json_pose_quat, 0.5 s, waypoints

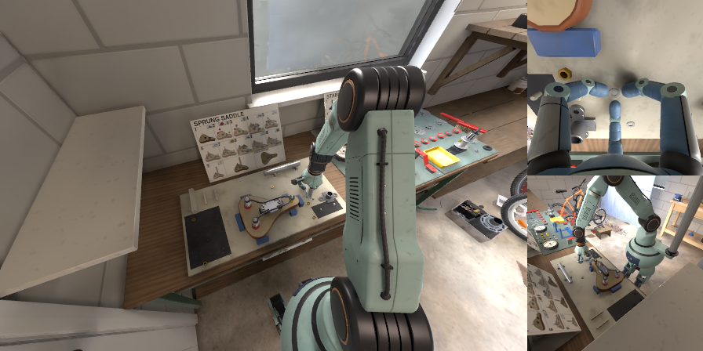R 405 -186 11, 0 0 -100, 87 -50 -1, 22, tips 0 -19 132, 16 9 132, -16 9 132. Base. Head -22 51. Camera 43 182 709, 59 -23 -77, -37 -93 0
{"arm": {"position": [0.405, -0.186, 0.011], "rotation": [0.003, -0.866, -0.501, 0.001], "gripper": 0.022, "thumb": [0.000, -0.019, 0.132], "index": [0.016, 0.009, 0.132], "middle": [-0.016, 0.009, 0.132]}, "base": [0.000, 0.000, 0.000], "head": [-0.376, 0.886]}

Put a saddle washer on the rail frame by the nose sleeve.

{"arm": {"gripper": 0.010, "thumb": [0.000, -0.012, 0.133], "index": [0.010, 0.005, 0.133], "middle": [-0.011, 0.006, 0.132]}, "head": [-0.375, 0.886]}
